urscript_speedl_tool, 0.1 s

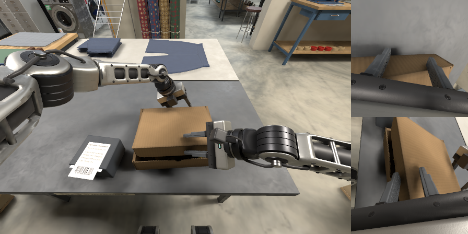R 39 354 213, -74 58 35, -4 -55 84, 38. L 28 436 445, 45 89 9, 89 -45 1, 71. Base. Head 0 48. Camera 481, 0 74 67, 100 0 0

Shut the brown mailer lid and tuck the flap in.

speedl(in_tool([-0.021, -0.023, 0.020, 0.00, 0.00, 0.00]), a=5) # right
rq_move(169) # right
speedl(in_tool([0.000, 0.000, 0.000, 0.00, 0.00, 0.00]), a=5) # left
rq_move(91) # left
set_base([0.000, 0.000, 0.00])
set_head([0.00, 0.00])
